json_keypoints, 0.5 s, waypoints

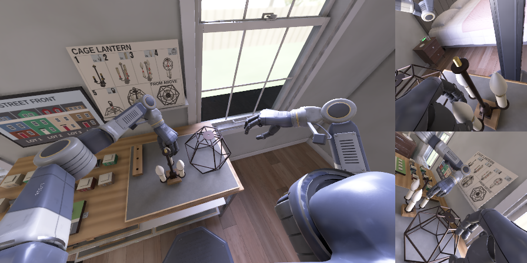R 383 -333 313, 22 26 -94, 60 72 35, 36, tips 15 21 124, 23 72 125, 6 72 125, -10 40 66, -21 39 59. L 486 16 179, -16 14 -98, 68 73 0, 27, tips 16 -26 124, 23 -69 125, 6 -68 124, -10 -43 56, -22 -42 51. Base. Camera 110 -24 706, 65 -19 -74, -28 -96 0
{"right": {"points": [356.6, -365.1, 425.8, 366.6, -353.5, 303.6, 399.8, -313.2, 322.8], "thumb": [15.5, 21.5, 124.1], "index": [23.5, 72.3, 125.4], "middle": [6.5, 72.0, 125.0], "ring": [-10.1, 40.1, 66.2], "little": [-21.1, 39.5, 59.4]}, "left": {"points": [504.9, -0.7, 296.8, 502.5, 33.3, 179.3, 470.1, -1.3, 179.5], "thumb": [16.5, -26.3, 124.3], "index": [23.1, -68.8, 125.1], "middle": [6.3, -68.4, 124.4], "ring": [-10.0, -42.9, 55.8], "little": [-22.0, -42.1, 50.7]}, "base": [0.0, 0.0, 0.000]}

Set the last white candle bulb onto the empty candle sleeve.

{"right": {"points": [356.2, -365.1, 426.0, 366.3, -353.3, 303.8, 399.4, -313.2, 323.0], "thumb": [15.6, 21.1, 124.1], "middle": [6.4, 71.9, 124.9], "ring": [-10.2, 40.0, 66.2], "little": [-21.5, 39.7, 58.9]}, "left": {"points": [497.9, -7.2, 296.1, 507.9, 27.2, 178.8, 463.0, 2.3, 178.9], "thumb": [16.3, -23.5, 124.0], "index": [23.1, -71.6, 125.0], "middle": [6.3, -71.3, 124.4], "ring": [-10.1, -43.2, 55.7], "little": [-21.3, -41.2, 51.0]}, "base": [-0.1, 0.0, 0.000]}
